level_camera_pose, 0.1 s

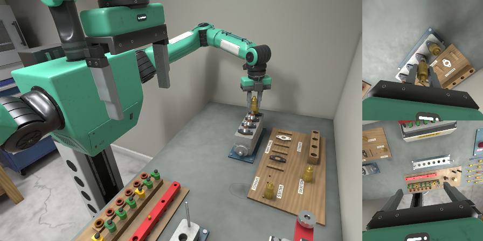R -72 117 299, 0 100 0, -49 0 -87, 110. L 276 407 798, 0 100 0, 100 0 -1, 28. Base. Camera 592, -5 50 87, 100 9 0
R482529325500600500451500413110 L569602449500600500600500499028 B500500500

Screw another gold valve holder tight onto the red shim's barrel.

L569603450500600500600500499020
